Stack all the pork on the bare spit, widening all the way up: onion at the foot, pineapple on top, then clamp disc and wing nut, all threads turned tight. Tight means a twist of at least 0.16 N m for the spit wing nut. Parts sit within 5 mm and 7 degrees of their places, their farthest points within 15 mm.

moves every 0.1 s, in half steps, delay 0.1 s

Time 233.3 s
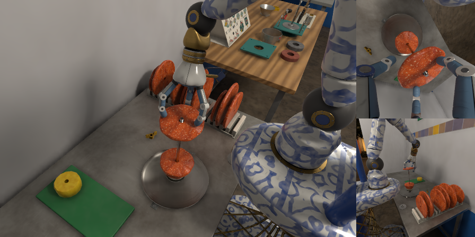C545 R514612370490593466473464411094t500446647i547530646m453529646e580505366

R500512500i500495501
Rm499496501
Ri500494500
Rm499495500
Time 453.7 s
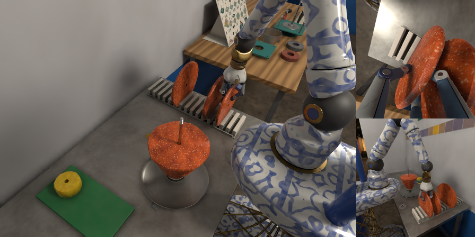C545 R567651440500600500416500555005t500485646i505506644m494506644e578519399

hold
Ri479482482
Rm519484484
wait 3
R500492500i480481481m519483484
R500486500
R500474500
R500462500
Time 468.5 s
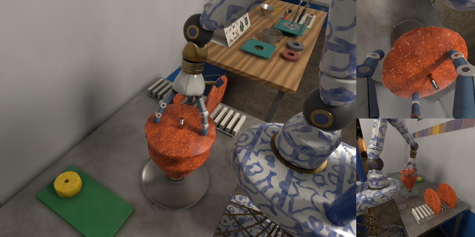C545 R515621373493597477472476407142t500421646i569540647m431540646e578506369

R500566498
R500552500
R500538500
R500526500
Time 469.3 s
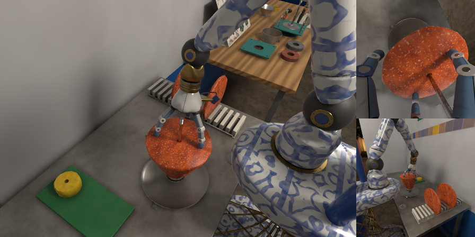C545 R515634372493597477473476407142t500421646i570540646m431540646e569511376

hold
Rm502498501
R500504500
R501494504
R505480515i496498502
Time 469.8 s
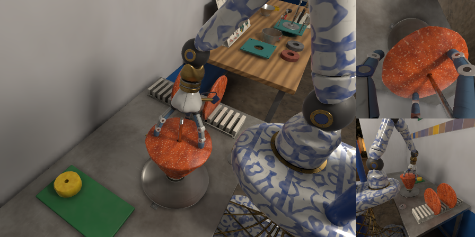C545 R515634372493597477473476407142t500421646i569539646m431540646e569511376

R510464533t500503500i495498501m503497501
R516452554502504498500t500509501i493497500m507497500
R521448569502508498500t500512500i491496499m509496499
R525452578500514498500t500510500i492496499m509496499
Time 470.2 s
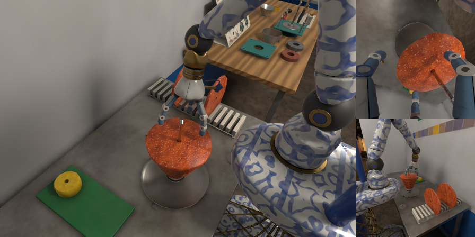C545 R517626381493597478471477407129t500427647i562535648m437536648e574508374

R527458581501524496500t500507499i491495499m509495499
R527464579503536494500t500505500i490495500m510494500
R528470573504546493500t500505500i490494500m510494500
R533474570502550492500t500507500i489494500m511494500
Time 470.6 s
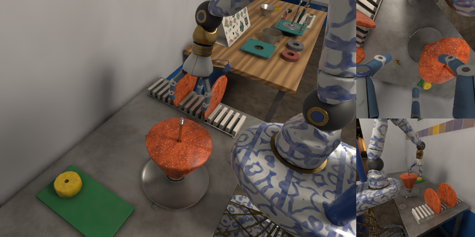C545 R523618397491598481452479415105t500436647i551530647m448530647e580506373

R535474570502550492500t500508500i490494500m510494500
R539474569504550493500t500508500i490494500m510494500
R540476567504550493500t500508500i490494500m510494500
R541480563504550493500t500508500i490494500m510494500
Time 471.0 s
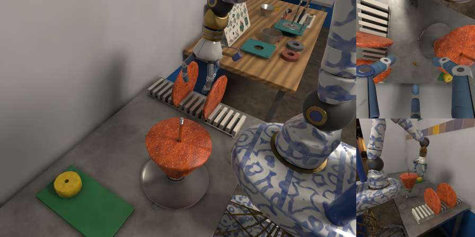C545 R531612411490598486423483438081t500446647i539523647m460523647e584506373

R539484561504550493500t500508500i490494500m510494500
R539488559504550491500t500511500i489494500m511494500
R540492557504552491500t500512500i489494500m511494500
R538500556504550493500t500512500i489494500m511494500
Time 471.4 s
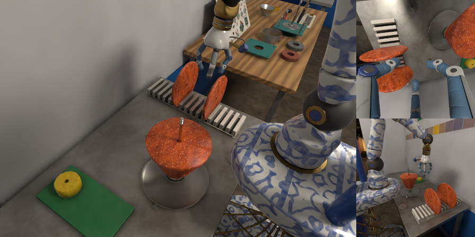C545 R539609424491599491405489470055t500457647i527516647m472516647e586505374

R538506554503550494500t500512500i495497500m505497500
R539514552504550493500t500512500i496497500m505497500
R537520552504550493500t500512500
R531530549504550493500t500503499i493496498m507496498
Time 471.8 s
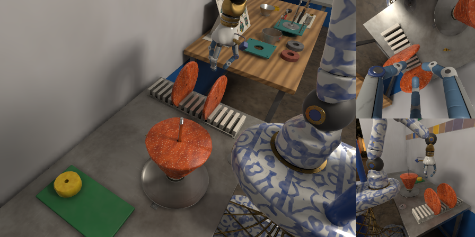C545 R547611436494600496400494506033t500472647i520511647m480512647e585506377

R528540546504550493500t500512494i481489490m519489490
R523546539504548493500t500502500i499499500m501499500
R518548534503544494500t500509498i493496497m507496497
R513544525503534494500t500495503i510506505m490506505
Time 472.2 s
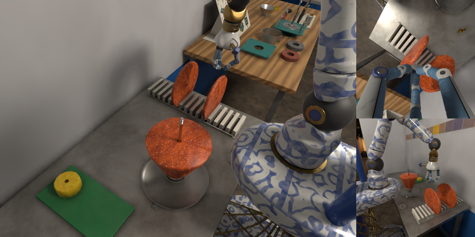C545 R553619445498600499409499541012t500480644i510505643m490506643e582510384

R509538516503526496500t500498502
R505526507500514498500t500497502
R502514502500506500500
R500504502
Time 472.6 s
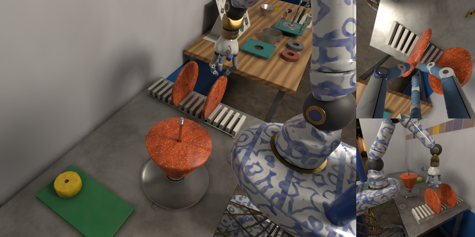C545 R555627448500600499416500555025t500479647i517510647m483510647e578513389

hold
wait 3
R500506500
R500514502
R500526502500500498500
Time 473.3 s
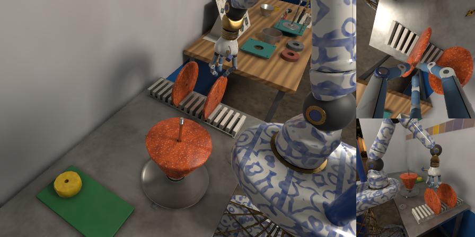C545 R555627448500600500416500555026t500479647i518510647m482510647e578513390

R500540502
R500550500
R500556500
R500556500
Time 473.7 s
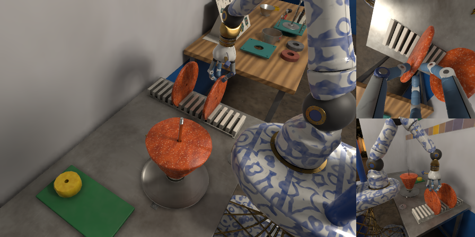C545 R555635448501600500416501555026t500479647i518510647m482511647e575516394

R500552500
R500542500
R500530500
R500518500
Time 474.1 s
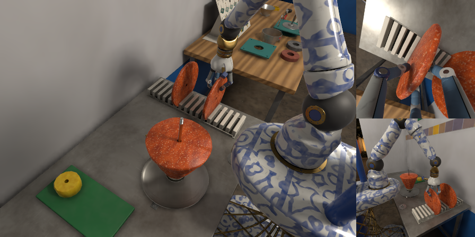C545 R555646449501600500416501555026t500479647i518510647m482511647e572521400

hold
hold
R500500500
Rt500505500i495497500m505497500
hold
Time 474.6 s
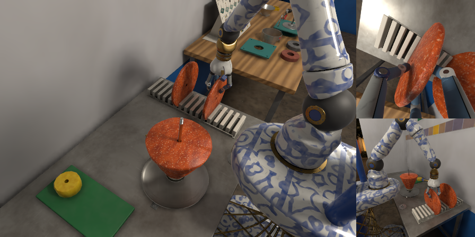C545 R555648449501600500416500555026t500479647i518510647m482511647e572522401

Rt500505500i495497500
Rt500500499i499499500m505497500
Rt500499499m505497499
Ri500500499m506496499
